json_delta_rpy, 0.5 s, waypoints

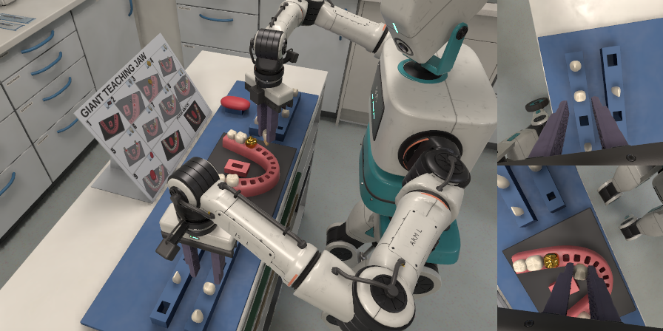R 397 1 135, -1 -2 -100, -75 66 0, 23. L 450 419 118, 0 0 -100, 99 -13 0, 38. Base. Camera 298 786 799, 13 -70 -70, -98 -19 0

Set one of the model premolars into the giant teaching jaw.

{"right": {"position": {"x": 16.1, "y": 104.9, "z": -12.1}, "rotation": {"roll": 0.7, "pitch": -0.6, "yaw": -24.6}, "grip": 0.00}, "left": {"position": {"x": 0.0, "y": 0.0, "z": -0.1}, "rotation": {"roll": -0.1, "pitch": 0.0, "yaw": 0.0}}, "base": {"forward": -0.1, "left": -0.1, "turn_left": 0.0}}
